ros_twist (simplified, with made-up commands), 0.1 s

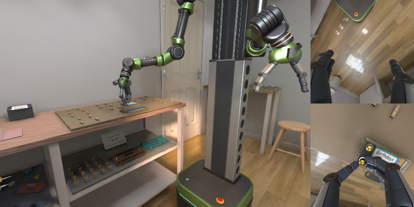R 525 -353 91, -1 0 -100, -85 -52 1, 14, tips 0 -16 145, 12 15 146, -12 15 146. L 321 392 213, 0 0 -100, -58 82 0, 126, tips 0 75 145, 12 -74 147, -12 -74 147. Base. Camera 1018 530 295, -63 -75 -22, -76 65 -3

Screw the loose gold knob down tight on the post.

right_twist: {linear: {x: -0.005, y: 0.000, z: -0.004}, angular: {x: 0.00, y: -0.04, z: 2.03}}
right_gripper: {position: 0.015}
right_thumb: {thumb_x: 0.000, thumb_y: 0.000, thumb_z: 0.000}
right_index: {index_x: 0.000, index_y: 0.000, index_z: 0.000}
right_middle: {middle_x: 0.000, middle_y: 0.000, middle_z: 0.000}
left_twist: {linear: {x: 0.000, y: 0.000, z: 0.000}, angular: {x: 0.00, y: 0.00, z: 0.00}}
left_gripper: {position: 0.126}
left_thumb: {thumb_x: 0.000, thumb_y: 0.000, thumb_z: 0.000}
left_index: {index_x: 0.000, index_y: 0.000, index_z: 0.000}
left_middle: {middle_x: 0.000, middle_y: 0.000, middle_z: 0.000}
cmd_vel: {linear: {x: 0.000, y: 0.000}, angular: {z: 0.00}}
